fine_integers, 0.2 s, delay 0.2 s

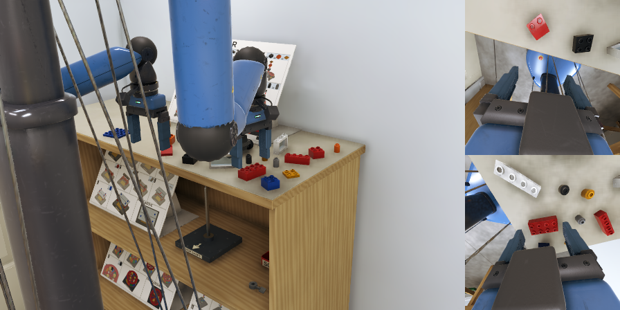R 356 -80 48, 0 0 -100, 99 -14 0, 79. L 254 169 66, 0 0 -100, 9 -100 0, 94. Base. Camera -445 -738 458, 69 62 -36, 66 -75 -3
35620,-7956,4819,-23740,-20567,-47,7935,25360,16934,6583,31379,1391,2,9400,0,0,0

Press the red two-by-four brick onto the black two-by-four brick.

35782,-8012,2904,-23737,-20576,-40,7935,25364,16930,6576,31379,1391,2,9400,5,-21,-3
